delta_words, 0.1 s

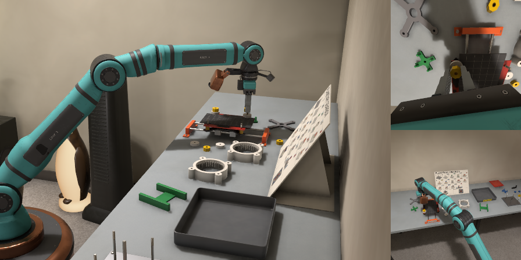R 220 586 1817, 0 100 0, -4 0 -100, 24. Base. Camera 687, 1 35 94, 100 -2 0

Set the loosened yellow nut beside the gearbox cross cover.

R right 1 up 5 near 1 cw 2 close 6 B500500500
